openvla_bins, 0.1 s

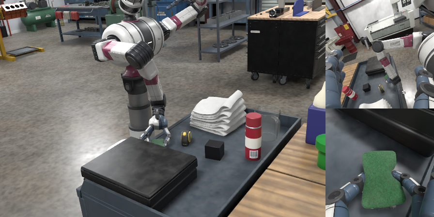R -22 173 1632, 0 91 -42, -100 -1 -1, 39, tips 0 -29 146, 23 98 133, 0 27 148, -23 101 131. L 85 -557 1775, -50 55 -67, -68 23 70, 126, tips 0 76 145, 23 -74 147, 0 -74 147, -23 -74 147. Camera 813, -8 -92 -39

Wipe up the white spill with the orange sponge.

132 127 129 128 128 128 47 128 128 128 128 128 128 128 128 128 128 128 128 128 128 128 128 128 128 255 128 128 128 128 128 128 128 128 128 128 128 128
